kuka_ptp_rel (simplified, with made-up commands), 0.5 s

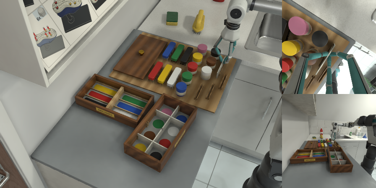R joints 111 116 -111 113 -99 91 6, 251 -545 41, 0 0 -100, -99 15 0, 0, tips 0 -8 199, 3 4 199, -5 4 198. Torso joints 414. Base. Camera 301 682 1087, 20 -64 -74, -96 -29 0

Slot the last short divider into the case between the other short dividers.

PTP_REL {A1 1.12, A2 -3.84, A3 5.58, A4 3.68, A5 3.81, A6 6.91, A7 1.28}
GRIP(14.1)
